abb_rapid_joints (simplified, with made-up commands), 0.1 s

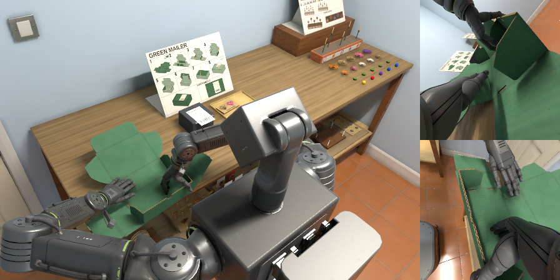R joints 73 31 -92 101 70 -69 35, 448 -50 835, -36 -20 -91, 70 59 -41, 81, tips 13 -7 103, 18 89 104, 4 90 105, -11 90 102, -24 88 86. L joints 90 45 -129 95 136 -1 -73, 545 145 811, 34 -8 -94, -33 92 -19, 25, tips 46 -87 63, 23 -121 81, 5 -128 87, -14 -119 85, -34 -104 71. Torso joints 706. Base. Camera -186 364 1770, 56 -48 -67, -62 -79 5
T_ROB_R: MoveAbsJ [72.8,31.5,-92.1,101.5,69.5,-69.0,34.6], v10, fine, tool0;
T_ROB_R: g_MoveTo 80.6;
T_ROB_R: Set_thumb [13.3,-7.2,102.6];
T_ROB_R: Set_index [18.1,89.0,104.2];
T_ROB_R: Set_middle [3.6,89.8,105.1];
T_ROB_R: Set_ring [-10.8,90.0,102.3];
T_ROB_R: Set_little [-23.7,87.8,85.8];
T_ROB_L: MoveAbsJ [89.7,45.1,-128.8,95.4,136.3,-0.8,-73.2], v10, fine, tool0;
T_ROB_L: g_MoveTo 24.6;
T_ROB_L: Set_thumb [46.2,-87.2,62.5];
T_ROB_L: Set_index [22.8,-120.7,81.1];
T_ROB_L: Set_middle [4.7,-128.0,86.8];
T_ROB_L: Set_ring [-14.3,-118.9,85.5];
T_ROB_L: Set_little [-33.9,-103.6,71.0];
Set_torso [705.7];
Set_base [0.0,0.0,0.0];

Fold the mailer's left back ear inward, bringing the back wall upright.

T_ROB_R: MoveAbsJ [72.2,30.7,-92.6,99.5,71.2,-69.3,32.9], v80, fine, tool0;
T_ROB_R: g_MoveTo 80.3;
T_ROB_R: Set_thumb [11.6,-6.2,102.8];
T_ROB_R: Set_index [18.1,88.9,104.2];
T_ROB_R: Set_middle [5.3,103.4,102.4];
T_ROB_R: Set_ring [-10.6,90.5,102.3];
T_ROB_R: Set_little [-24.1,88.5,85.3];
T_ROB_L: MoveAbsJ [75.1,49.9,-107.1,89.4,138.7,-16.7,-78.8], v1000, fine, tool0;
T_ROB_L: Set_thumb [46.2,-87.1,62.6];
T_ROB_L: Set_index [22.2,-120.8,80.8];
T_ROB_L: Set_middle [4.4,-129.2,85.7];
T_ROB_L: Set_ring [-14.6,-121.3,82.1];
T_ROB_L: Set_little [-33.9,-103.3,70.4];
Set_base [0.0,-0.1,0.0];
